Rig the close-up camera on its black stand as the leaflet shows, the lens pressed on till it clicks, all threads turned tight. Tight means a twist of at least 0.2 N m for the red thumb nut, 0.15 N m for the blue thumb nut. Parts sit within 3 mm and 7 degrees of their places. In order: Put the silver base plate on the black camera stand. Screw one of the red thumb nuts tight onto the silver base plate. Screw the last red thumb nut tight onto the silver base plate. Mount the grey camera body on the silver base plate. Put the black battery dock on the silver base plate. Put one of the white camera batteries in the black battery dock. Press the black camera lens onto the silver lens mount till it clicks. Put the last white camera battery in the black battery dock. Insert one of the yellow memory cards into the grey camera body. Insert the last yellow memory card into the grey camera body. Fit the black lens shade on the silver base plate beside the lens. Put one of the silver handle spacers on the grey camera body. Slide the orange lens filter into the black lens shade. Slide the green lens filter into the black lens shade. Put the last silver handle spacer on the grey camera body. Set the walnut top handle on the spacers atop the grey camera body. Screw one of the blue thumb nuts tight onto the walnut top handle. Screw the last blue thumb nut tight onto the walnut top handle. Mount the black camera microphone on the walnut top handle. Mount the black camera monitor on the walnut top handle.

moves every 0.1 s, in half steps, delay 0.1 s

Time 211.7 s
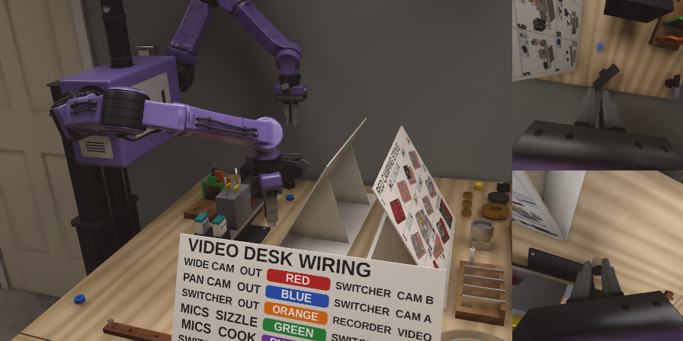C522 R492655546501600500524499403018e422570508 L517635662500600500408500540013e459527692

R445424607500428503500
R448422606500428503500
R448424606500428503500
R448422606500430503500
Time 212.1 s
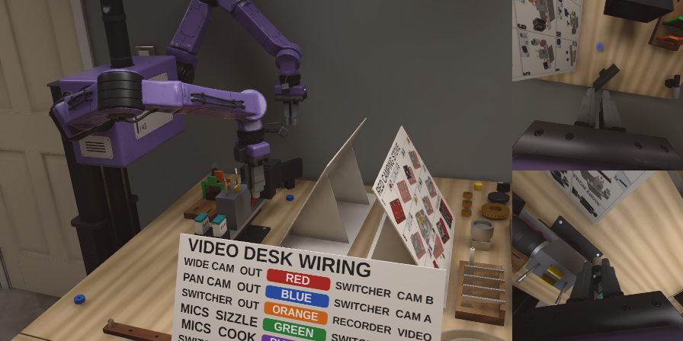C522 R484644561500600499557500418018e422564511 L517635662500600500408500540013e459527692

R446426605502430501500
R451440596502436501500
R458462584502444501500
R473496555500464500500
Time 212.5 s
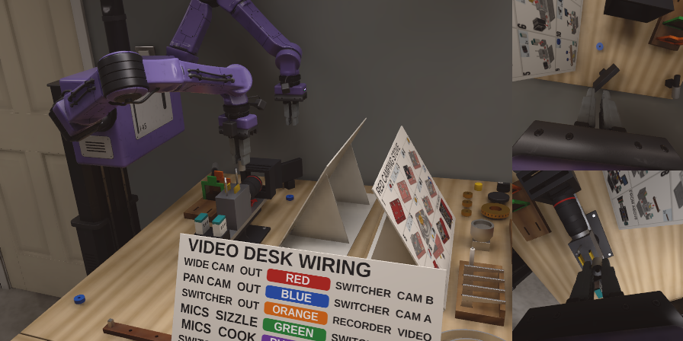C522 R476632578500600499584500446018e423557516 L517635662500600500408500540013e459527692

R486522527
R497528508
R500518500502498501500
hold
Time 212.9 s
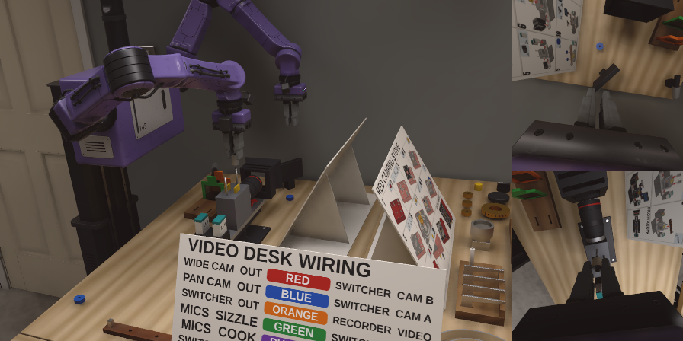C522 R472633585500600499592500460018e426557519 L517635662500600500408500540013e459527692

hold
hold
R499506502
R499512502500500497500
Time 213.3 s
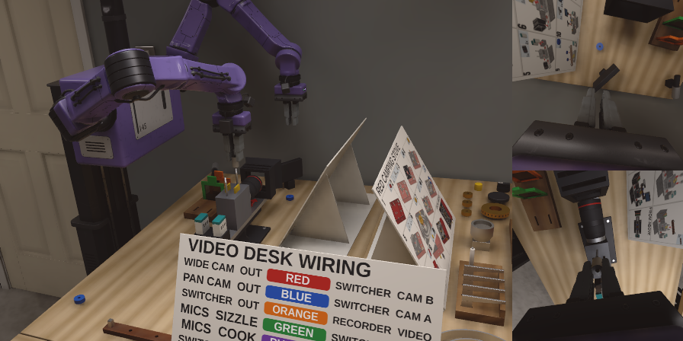C522 R472633585499600500592500460018e426557519 L517635662500600500408500540013e459527692

R498518503
R499518502
R497512500
hold
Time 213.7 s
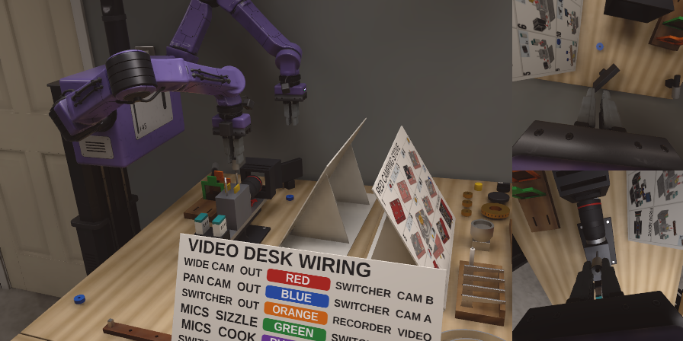C522 R472636586501600500592499460018e427558519 L517635662500600500408500540013e459527692

hold
hold
R500510500
R500520500
R500534500
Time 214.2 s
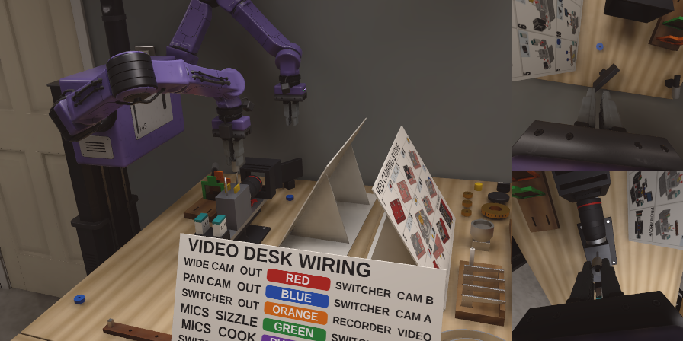C522 R472638586500600500592499460018e427559519 L517635662500600500408500540013e459527692

R500542500
R500546500e512512507
R500546500e512514504
R500536500
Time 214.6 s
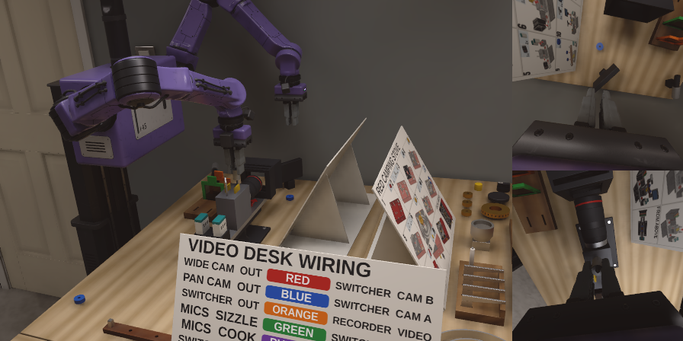C522 R472645586500600499592499461018e429561520 L517635662500600500408500540013e459527692

R500526500
R500514500
R500506500
hold
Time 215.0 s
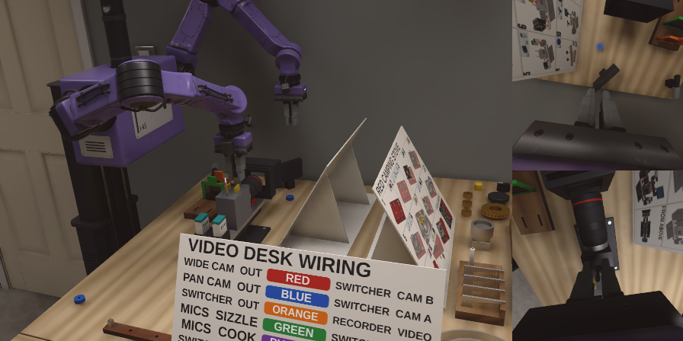C522 R472648586501600500592499460018e430563520 L517635662500600500408500540013e459526692

hold
R500502500500500500518
hold
hold
hold
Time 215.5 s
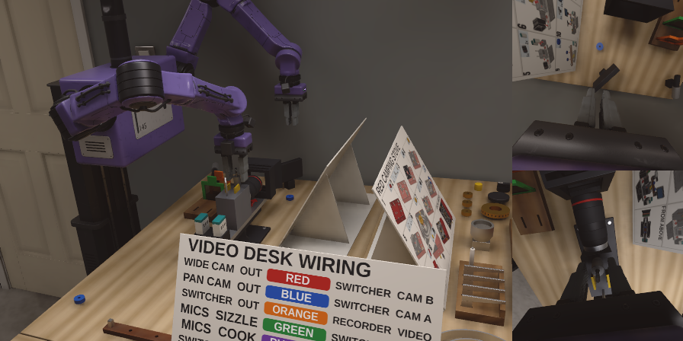C522 R472649586501600499592499461036e430563520 L517635662500600500408500540013e460526692

R498486499
R500466500
R497438490
R494416478
R486418446
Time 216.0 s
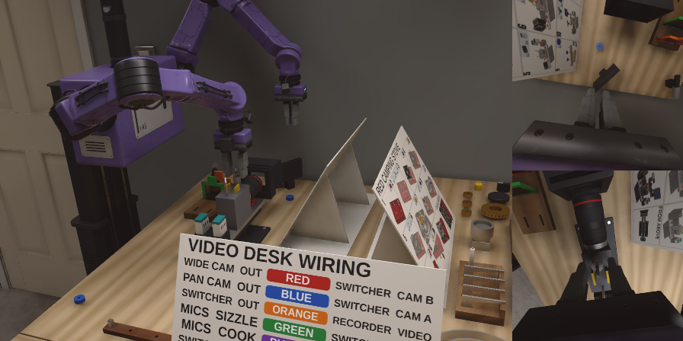C522 R472643585501600500592499461036e427559518 L517635662500600500408500540013e460526692

R478438414
R470466388
R467484373
R465492369
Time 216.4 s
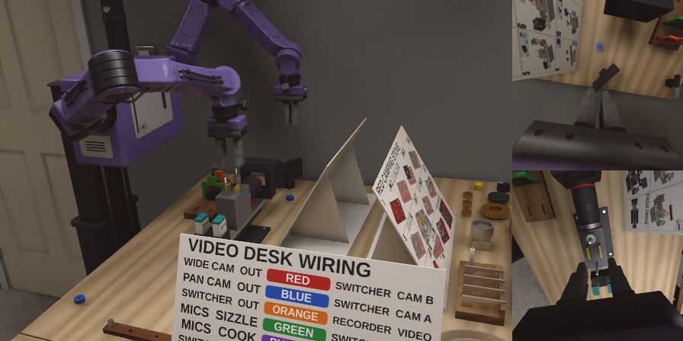C522 R469633574501600500592499461036e417556511 L517635662500600500408500540013e460526692

R466496367
R465496369
R465496369498500503500
R466494367
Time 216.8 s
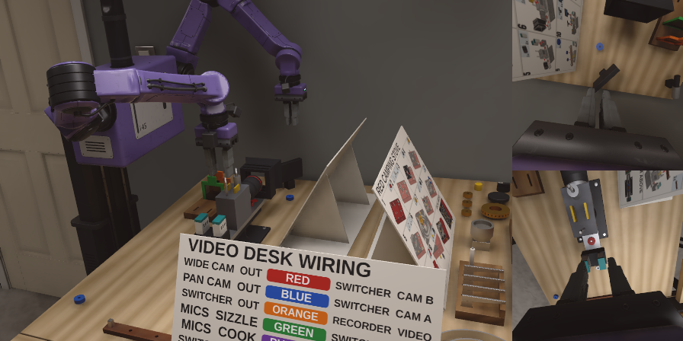C522 R463632552501600500592499460036e399558500 L517635662500600500408500540013e460526692

R466496367
R466496367
R465496369
R467498373
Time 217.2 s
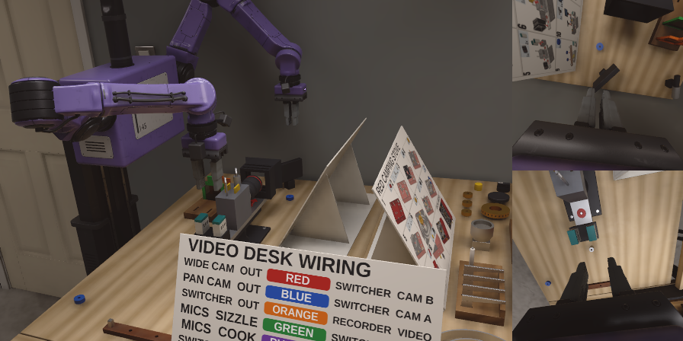C522 R457631528501600500592500461036e379565494 L517635662500600500408500540013e460526692

R469500380
R473512401
R480530428
R488538457
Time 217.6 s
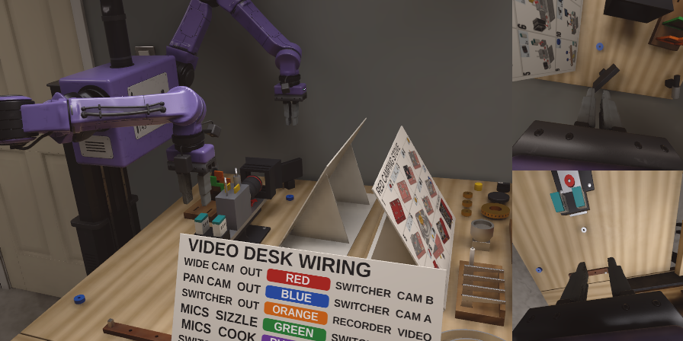C522 R452631509501600500592499461036e369571492 L517635662500600500408500540013e460526692

hold
R499512492499502502500
hold
R500500500
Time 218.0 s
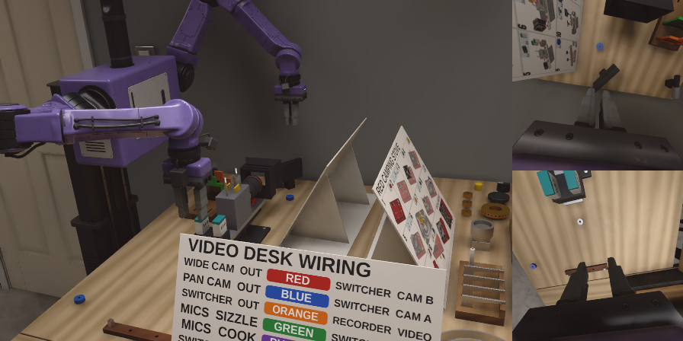C522 R451635506500600500592500460036e368573492 L517635662500600500408500540013e459526692

hold
B499500500
B493500500
R500500500 B480500500
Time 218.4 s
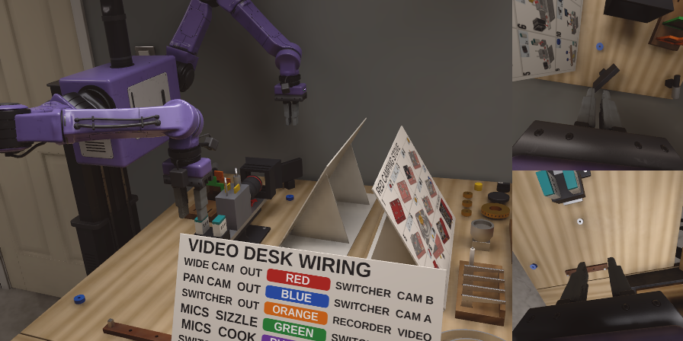C522 R451635506500600500592500460036e369573492 L517635662500600500408500540013e459526692

B465500500
B452500500
B442500500
B436500499
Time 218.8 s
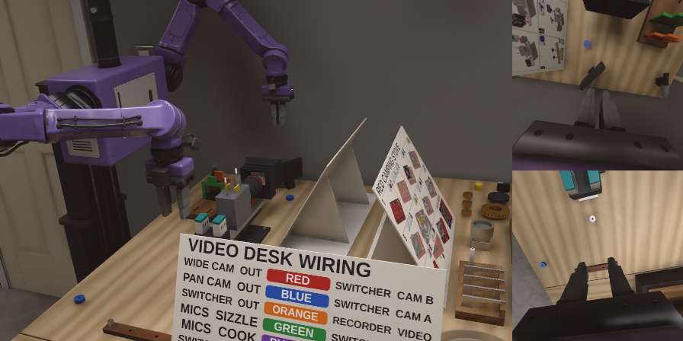C522 R437636511499600500592501460036e358573497 L504635668500600500408500540013e448526696

B434500499
B437500499
B444500500
B454500500
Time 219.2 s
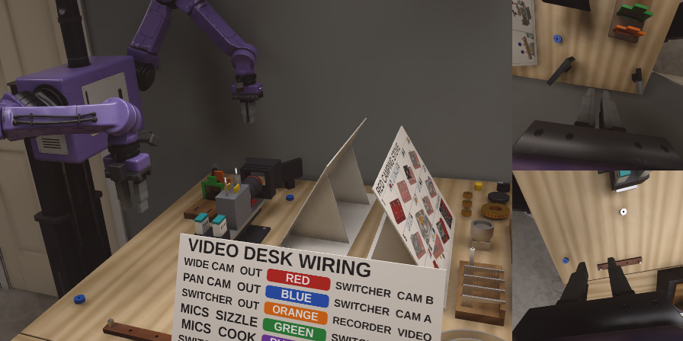C522 R413635522500600499591500460036e333573507 L479635678500600500409500541013e425526706

B467500500
B482500500
hold
hold
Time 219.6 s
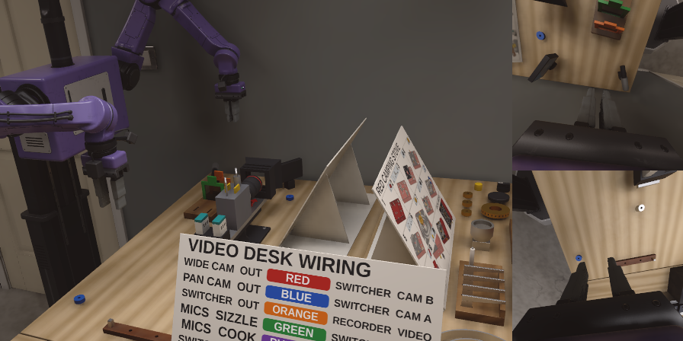C522 R401635526500600499591500460036e320573512 L468634683501600500409501541013e411526712

hold
hold
hold
hold
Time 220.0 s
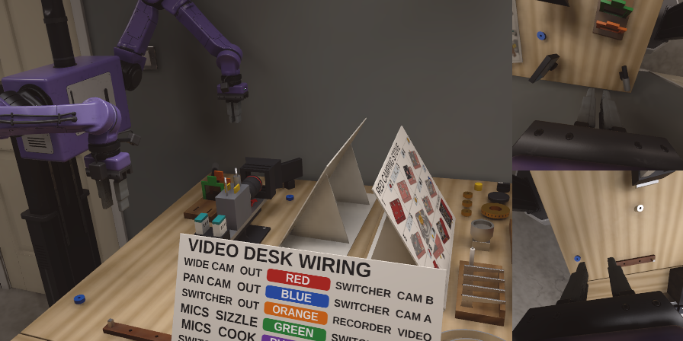C522 R402635526500600499591500460036e320573512 L469635682500600500409500541013e412526712

hold
hold
hold
L498500499500498500500
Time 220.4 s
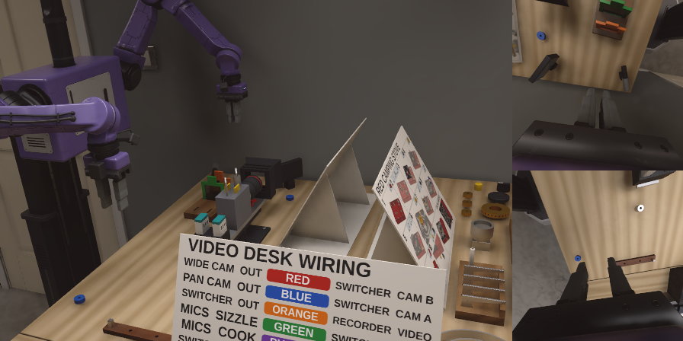C522 R403635526500600500591500460036e320573512 L469635682500600500409500541013e412526712

L498502496500492500500
L497506490501482498500e506500492
L498512483501472498500e509502489
L496518476502462497500e512502484
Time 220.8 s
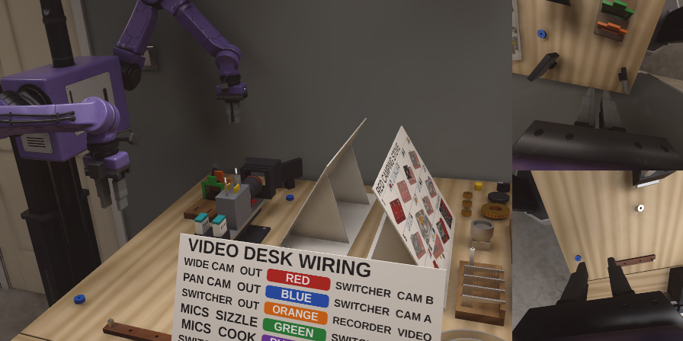C522 R402635526500600499591500460036e320573512 L469636681500600500406500533013e412526711

L492522471502454497500e514504478
L489526466502446497500e517506475
L485528461502438497500e519508472
L484532455500432497500e519508469
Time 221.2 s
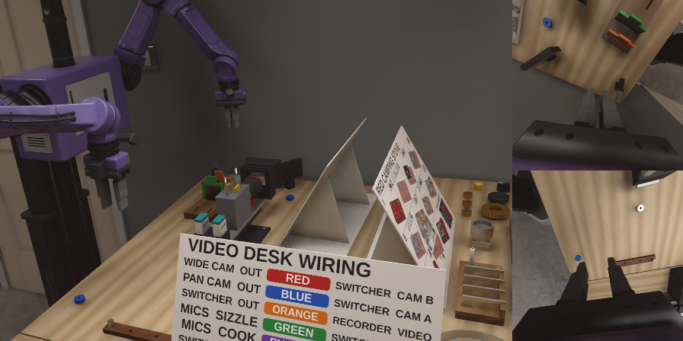C522 R402635526500600499591500460036e320573512 L468639676502600502400501509013e414527708

L481534452500426497500e520508468
L477538449498424496500e521510466
L474538449498424496500e521512466
L469540448497424498500e521512466
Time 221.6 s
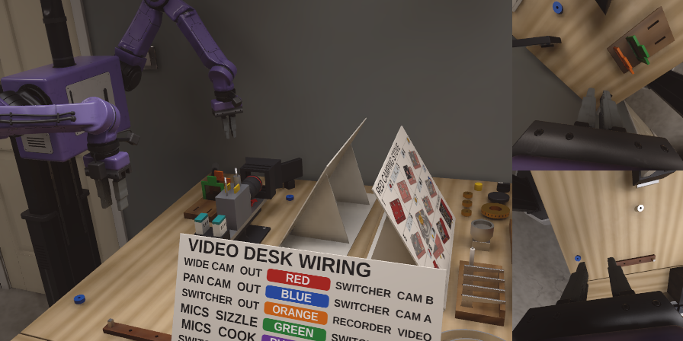C522 R403635526500600499591500460036e320573512 L464645668502600503405503468013e417528702

L468538450496426499500e522514469
L467536451496430499500e521512470
L466534456496436499500e518512474
L468530460496442502500e514512475
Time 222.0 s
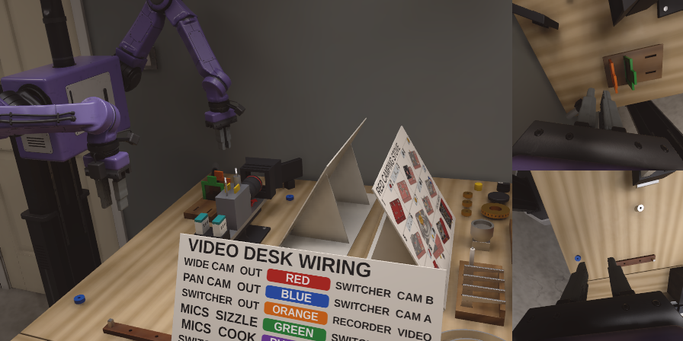C522 R403635526500600499591500460036e320573512 L459651660502600502427503432013e421530697

L470526467496450502500e512512479
L474520472496458502500e509510485
L480516480497468500500e509506489
L485512486497478500500
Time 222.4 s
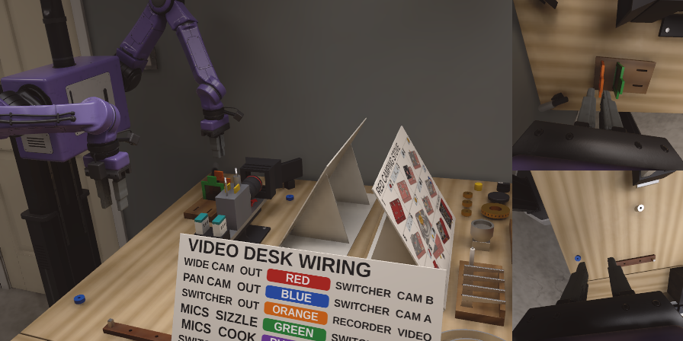C522 R402635526500600499591500460036e320573512 L454656655501600501449501414013e423532693

hold
hold
hold
L500510500500500500517
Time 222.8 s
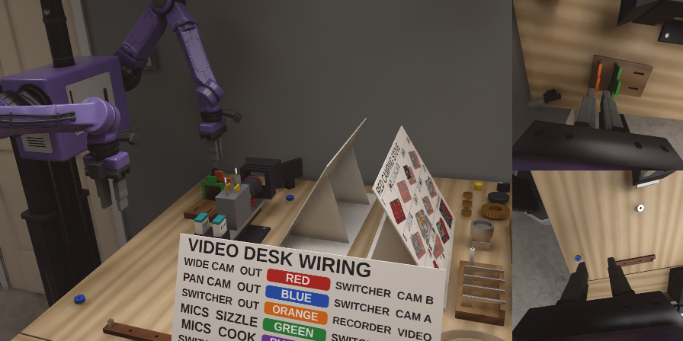C522 R403635526500600499591500460036e320573512 L453657653501600500456500410013e424533691

L500520500
L500528500
L500528500
hold
